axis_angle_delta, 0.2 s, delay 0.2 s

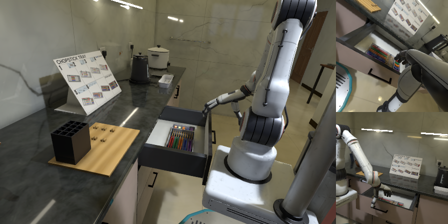R 200 -365 844, 2 -1 -100, 100 8 2, 136, tips 21 -33 164, 30 166 165, 6 167 167, -18 168 161, -40 164 133. Base. Camera 162 647 1309, 31 -85 -42, -92 -37 9

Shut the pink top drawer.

position: -10.1 -1.1 -2.0; rotation: 0.16 0.39 -0.91 3.0; thumb: 0.0 0.0 0.0; index: 0.0 0.0 -0.1; middle: 0.0 0.0 0.0; ring: 0.0 0.0 0.0; little: 0.0 0.1 -0.1
base: 0.0 0.0 0.0
